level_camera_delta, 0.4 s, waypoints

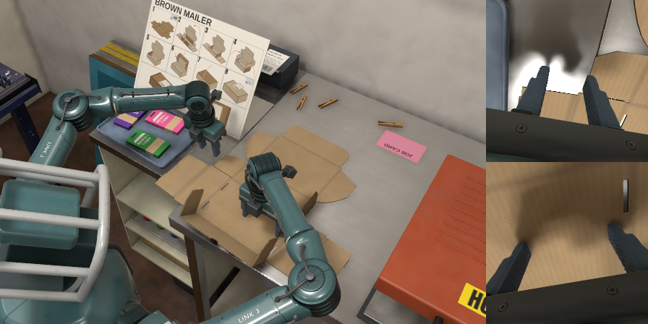R 45 1026 713, 1 100 1, 79 0 -61, 91. L -98 1004 947, 8 99 10, 79 0 -62, 40. Base. Camera 1041, 0 75 66, 100 0 0

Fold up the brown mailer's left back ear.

R500518499498499500501 L498527514501500499500 B500500500
